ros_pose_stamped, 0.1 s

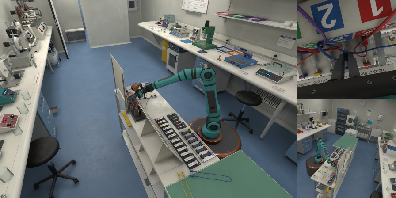R 849 -348 93, 95 7 -31, -7 100 1, 10. Camera 1104 882 981, -28 -76 -59, -94 35 -1
pose: {position: {x: 0.8495, y: -0.3478, z: 0.0926}, orientation: {x: -0.026, y: 0.808, z: 0.023, w: 0.588}}
gripper: {position: 0.0104}

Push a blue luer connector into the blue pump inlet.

pose: {position: {x: 0.8474, y: -0.3479, z: 0.0808}, orientation: {x: -0.026, y: 0.808, z: 0.023, w: 0.588}}
gripper: {position: 0.0004}
